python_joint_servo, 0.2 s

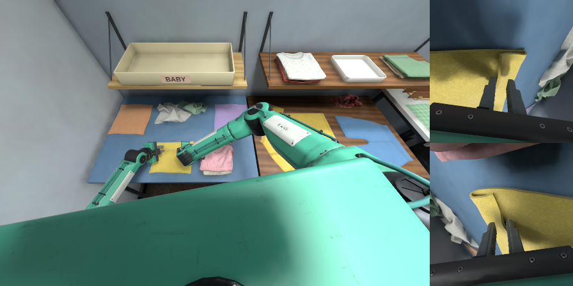R joints 62 1 -120 79 16 -61 39, 556 95 30, 64 12 -76, -76 22 -61, 18. L joints 6 32 -29 92 37 -42 -77, 579 232 31, 56 -35 -75, 78 -6 62, 18. Torso joints 792. Base. Camera 121 -10 806, 49 -9 -87, -18 -98 0
right.servo_j([1.082, 0.019, -2.098, 1.374, 0.282, -1.069, 0.676])
right.gripper.move(0.018)
left.servo_j([0.112, 0.559, -0.509, 1.614, 0.638, -0.725, -1.345])
left.gripper.move(0.018)
torso.move(0.792)
base.move(0.000, 0.000, 0.000)

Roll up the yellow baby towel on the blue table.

right.servo_j([1.081, 0.024, -2.090, 1.384, 0.314, -1.054, 0.659])
left.servo_j([0.108, 0.561, -0.503, 1.625, 0.649, -0.770, -1.345])
torso.move(0.793)
